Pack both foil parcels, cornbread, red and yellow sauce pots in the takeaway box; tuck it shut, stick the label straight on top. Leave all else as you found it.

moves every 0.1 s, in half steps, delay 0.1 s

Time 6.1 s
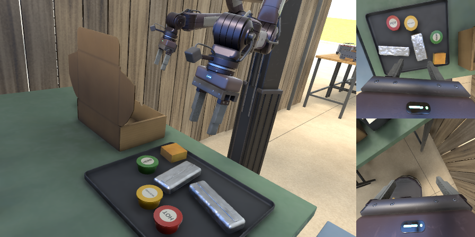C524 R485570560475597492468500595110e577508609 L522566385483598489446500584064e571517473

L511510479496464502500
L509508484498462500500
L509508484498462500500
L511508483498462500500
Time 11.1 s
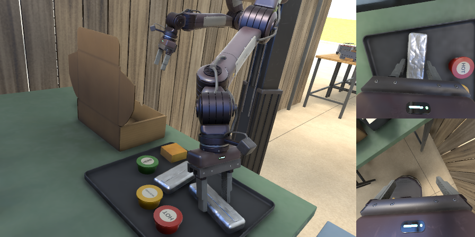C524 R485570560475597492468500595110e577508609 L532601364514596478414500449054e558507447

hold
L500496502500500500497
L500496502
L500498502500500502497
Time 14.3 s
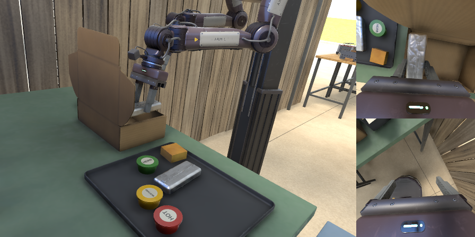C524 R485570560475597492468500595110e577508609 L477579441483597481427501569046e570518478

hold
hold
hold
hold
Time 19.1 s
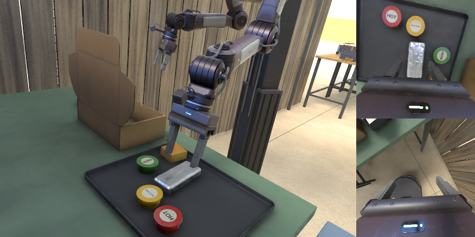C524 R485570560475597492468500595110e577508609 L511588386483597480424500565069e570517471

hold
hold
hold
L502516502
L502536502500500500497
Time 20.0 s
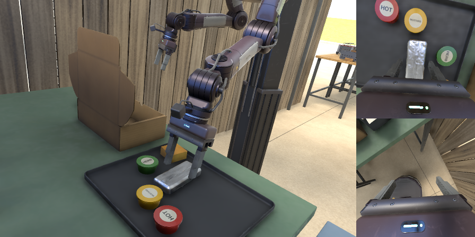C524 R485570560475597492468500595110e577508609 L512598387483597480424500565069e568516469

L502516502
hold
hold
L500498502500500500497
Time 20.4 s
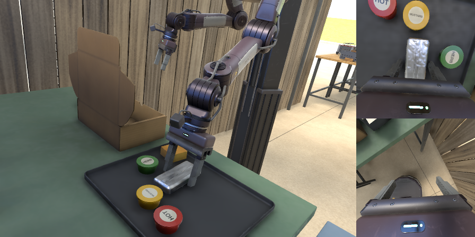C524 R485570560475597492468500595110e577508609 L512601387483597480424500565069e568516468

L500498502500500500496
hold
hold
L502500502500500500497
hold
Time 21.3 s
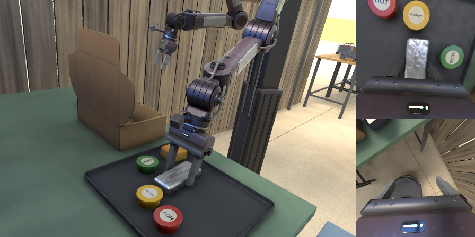C524 R485570560475597492468500595110e577508609 L512602386484597481424500565056e568516468

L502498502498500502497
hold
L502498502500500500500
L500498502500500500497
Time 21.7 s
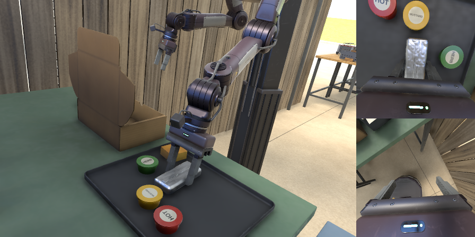C524 R485570560475597492468500595110e577508609 L512602386483596480424500565055e568516468

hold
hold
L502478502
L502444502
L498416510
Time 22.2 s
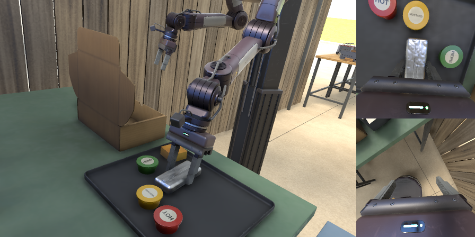C524 R485570560475597492468500595110e577508609 L512598387483596480424500565054e569517470

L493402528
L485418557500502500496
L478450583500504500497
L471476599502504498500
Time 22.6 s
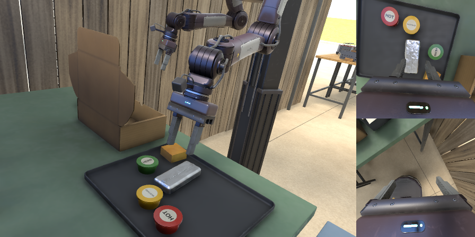C524 R485570560475597492468500595110e577508609 L509580395482596480425500566052e575518478

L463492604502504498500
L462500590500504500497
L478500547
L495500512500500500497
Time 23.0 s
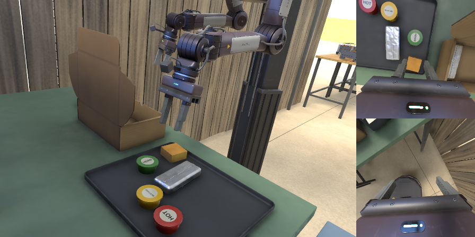C524 R485570560475597492468500595110e577508609 L501578415483596480427501568046e581518481

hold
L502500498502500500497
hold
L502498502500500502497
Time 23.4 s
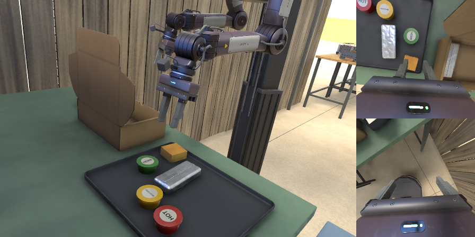C524 R485570560475597492468500595110e577508609 L501578415483597481426500568040e581518481

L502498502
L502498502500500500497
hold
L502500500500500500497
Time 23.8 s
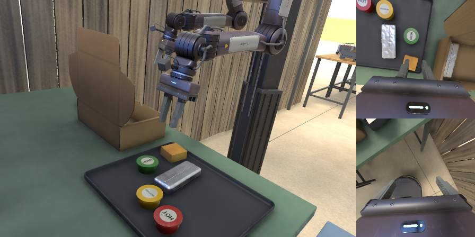C524 R485570560475597492468500595110e577508609 L501578415482597481426500568034e581518482

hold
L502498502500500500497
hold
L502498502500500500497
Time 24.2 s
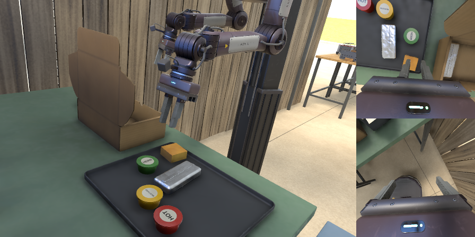C524 R485570560475597492468500595110e577508609 L501578415482597481426500568028e581518482

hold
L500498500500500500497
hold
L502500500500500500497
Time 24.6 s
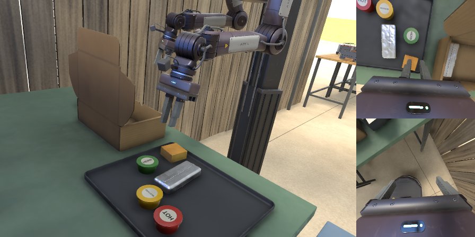C524 R485570560475597492468500595110e577508609 L501578415483597481426500568022e581518481

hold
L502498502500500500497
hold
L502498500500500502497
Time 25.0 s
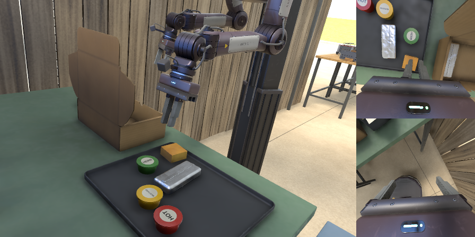C524 R485570560475597492468500595110e577508609 L501578415483597481426500568016e581518481

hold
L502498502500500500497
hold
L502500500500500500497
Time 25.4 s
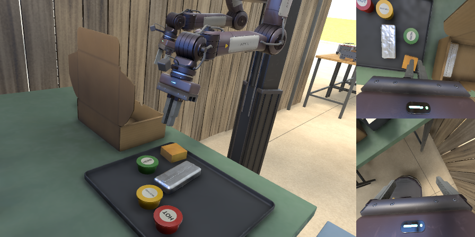C524 R485570560475597492468500595110e577508609 L501578415482597481426500568009e581518482

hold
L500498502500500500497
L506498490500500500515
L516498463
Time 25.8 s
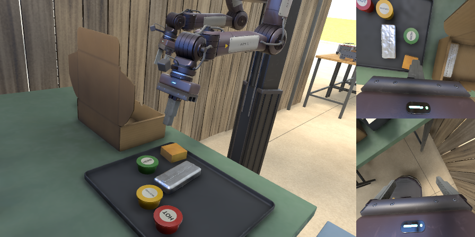C524 R485570560475597492468500595110e577508609 L501578415482597481426500568000e580518482

L523500445500498500536
L525498437
L525498433500500500540
L525498433498500500536
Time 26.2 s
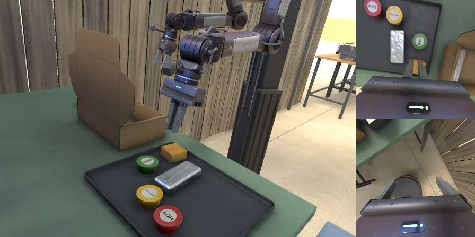C524 R485570560475597492468500595110e577508609 L506578403483597481426500567026e576518478

L525504439498498500539
L523514445
L518526459
L511542475
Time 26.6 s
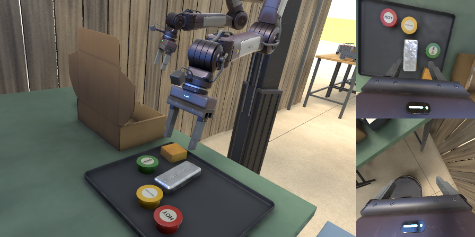C524 R485570560475597492468500595110e577508609 L511581389483597481425500567072e571517473

L507542488
L504520496
hold
L502498504
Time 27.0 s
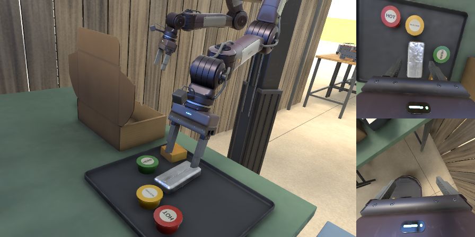C524 R485570560475597492468500595110e577508609 L512588386483597481425500567072e570517471

hold
hold
L500516502
L500536502500498500497
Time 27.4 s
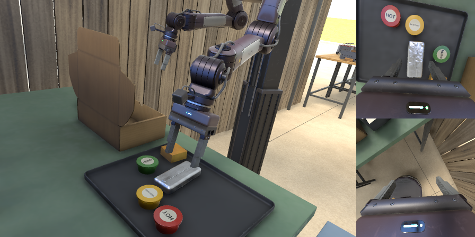C524 R485570560475597492468500595110e577508609 L512588387483597480425500567072e570517471

L502544500
L502542500
L502538502500498500500
L502530502
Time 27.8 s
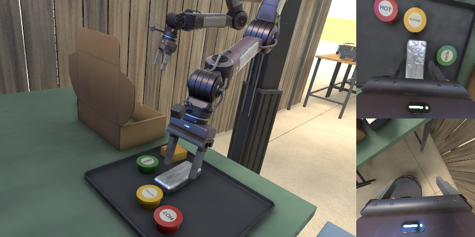C524 R485570560475597492468500595110e577508609 L512598387483597481425500566069e568517469

L502516502
hold
hold
L500498502500500502497
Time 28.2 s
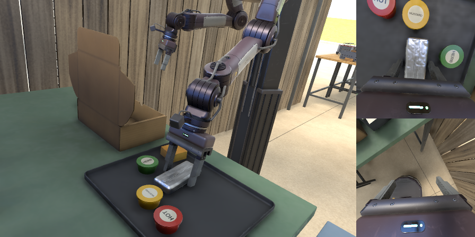C524 R485570560475597492468500595110e577508609 L512602387483597481424500565069e568516468

L500498502500500500496
hold
hold
L502498500500500502497
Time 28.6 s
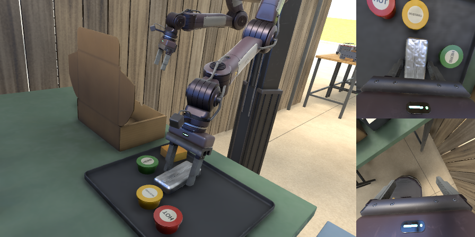C524 R485570560475597492468500595110e577508609 L512602387484597481424500565065e568516468

hold
L500498502500500500497
hold
L502498502500500500497
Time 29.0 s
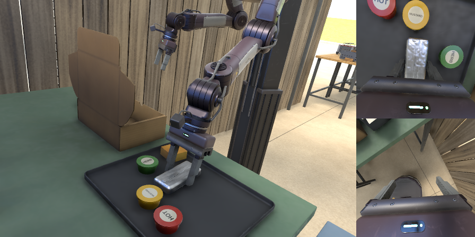C524 R485570560475597492468500595110e577508609 L511602387483597481424500565059e568516468

hold
L502498502500500500497
hold
L502492502
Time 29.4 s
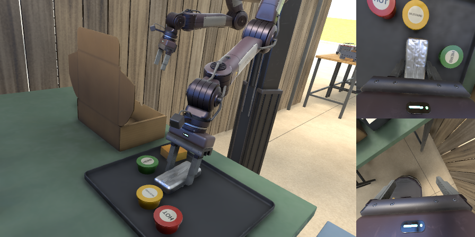C524 R485570560475597492468500595110e577508609 L512602387483597481424500565055e568516468

L502462502
L498428504
L495406520498500500497
L492406540500500500508
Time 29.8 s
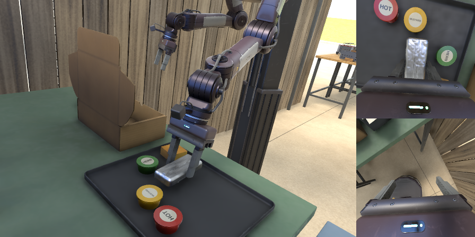C524 R485570560475597492468500595110e577508609 L511591387483597481424500565054e571517472

L481432571500502500500
L472462591500504500500
L465484602500504500500
L459494602500504500500
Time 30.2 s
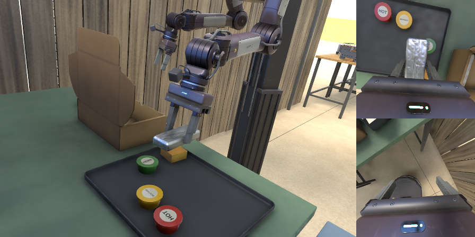C524 R485570560475597492468500595110e577508609 L506578404483597480425500566054e579518480

L449500599500504500500
L438498591
L432498583502504500500
L424498578
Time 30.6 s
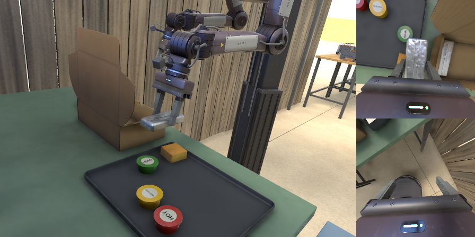C524 R485570560475597492468500595110e577508609 L494578425483597481427500568054e580518479

L421498576500504502500
L421498574
L421498574500504500500
L423496574500504500500
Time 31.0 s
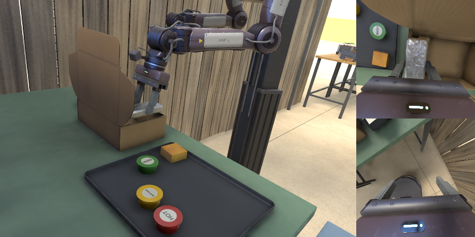C524 R485570560475597492468500595110e577508609 L476579442482597481429500570054e569517477

L435496561
L452496544500502502500
L477496523
hold
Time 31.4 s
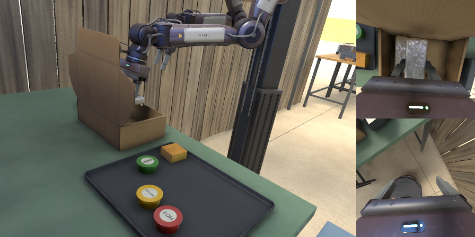C524 R485570560476597491468500595110e577508609 L463579454481597481430500572054e560515478

L504498500
hold
hold
hold
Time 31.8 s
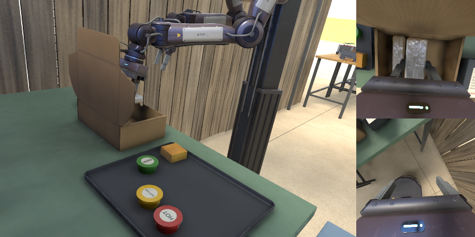C524 R485570560475597492468500595110e577508609 L463579454481596482430500572054e560515478

L500528500
L500556498
L500566498
L498564498
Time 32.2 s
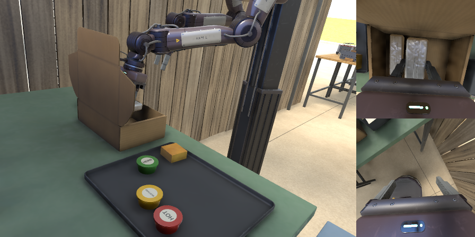C524 R485570560475597491468500595110e577508609 L463589453481597482430500572054e557514480

L498558496
L500548498
L502532500
L504520500500500500510
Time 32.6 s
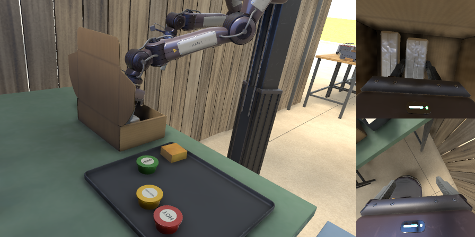C524 R485570560475597492468500595110e577508609 L462600453481597482430500572054e553513481

L502508500500500500508
hold
hold
hold
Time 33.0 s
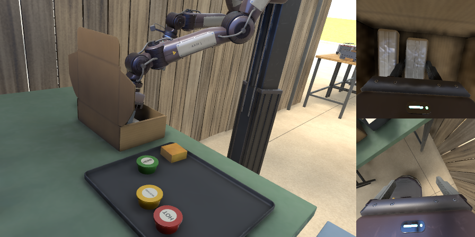C524 R485570560475597491468500595110e577508609 L462602453481597482430500572064e552512481

hold
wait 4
L504498498
L504498496
hold
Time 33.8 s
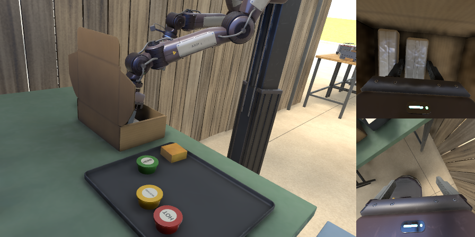C524 R485570560475597491468500595110e577508609 L462602453481597482430500572062e553512481

hold
hold
L502464502
L506430502
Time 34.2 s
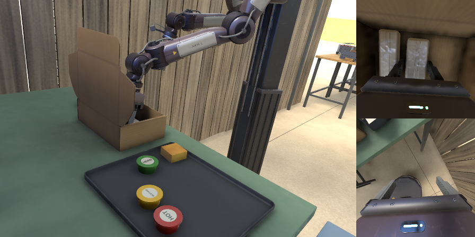C524 R485570560476597492468500595110e577508609 L462599453481597482430500572062e554513481

L514410497
L524408491500500500503
L545430472502504498500
L568460451506506494504
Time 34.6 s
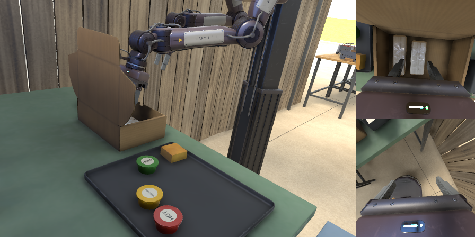C524 R485570560475597491468500595110e577508609 L468581450481597482431500573062e564516478

L579482436506506494500
L581496432504506496500
L581500432504506496500
L581500432504506494503
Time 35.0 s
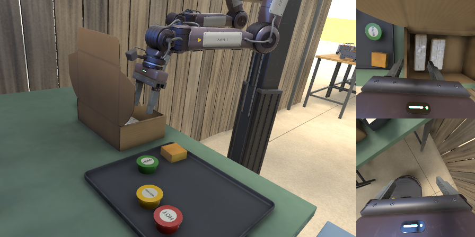C524 R485570560475597492468500595110e577508609 L485578435484598487435499576066e575518478

L581500434504506494500
L581502434504506496500
L577510436504506496500
L569522443502506494500
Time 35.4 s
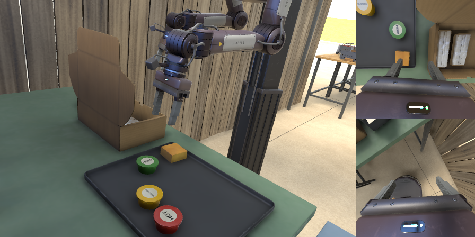C524 R485570560475597492468500595110e577508609 L502580420487599491438499579069e579518481

L546538464
L521548483500500500500
L506532496
hold
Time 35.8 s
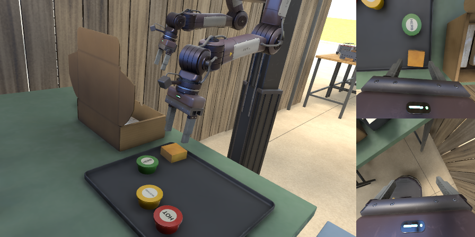C524 R485570560475597492468500595110e577508609 L508588415489599492440500580069e578518482

L502498502
hold
hold
hold
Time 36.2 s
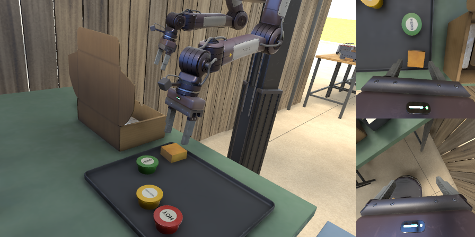C524 R485570560475597492468500595110e577508609 L508588415489599491440500580069e578518482

hold
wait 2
L500516502
L500536502
L502544502
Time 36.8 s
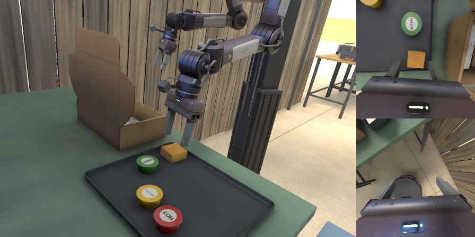C524 R485570560475597492468500595110e577508609 L508592415489599491439500580069e578518482

L502544500500500500497
L500540500
L502532502
L502516502
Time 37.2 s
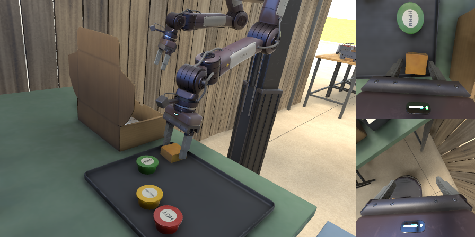C524 R485570560475597492468500595110e577508609 L508601415489599492439500580069e575518481

hold
hold
L502498500500500500482
hold
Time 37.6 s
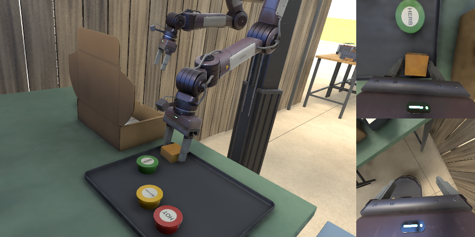C524 R485570560475597492468500595110e577508609 L508602415489599492439500580053e575518480

hold
hold
L502494502500500500497
L502468502
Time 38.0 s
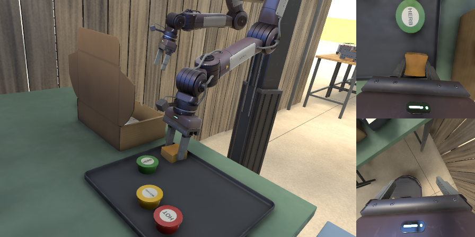C524 R485570560475597492468500595110e577508609 L508601415489599492439500580046e575518480

L500438502
L492418506
L481414517
L457430532
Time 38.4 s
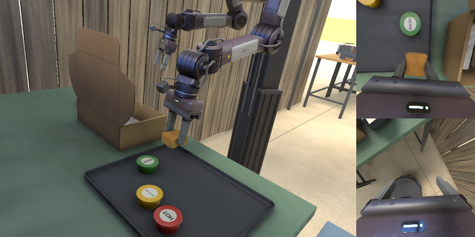C524 R485570560475597492468500595110e577508609 L506585417489599491439500580046e579518481

L438452545500500500503
L426476552
L423492556
L421498558
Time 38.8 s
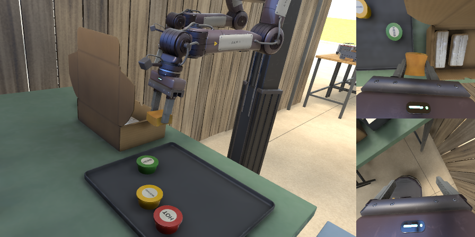C524 R485570560475597492468500595110e577508609 L490579428489599491439500580049e574518477

L421498558500500500497
L423498558
L427498556
L440498545502500502509
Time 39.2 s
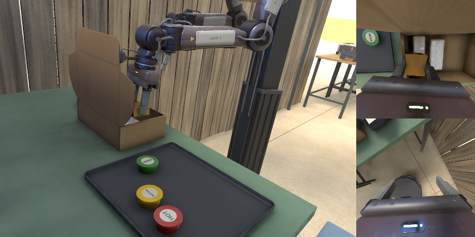C524 R485570560475597492468500595110e577508609 L473579440489599491439501579047e563516475

L457498532
L479496517
L494496504
L502498500500500500497
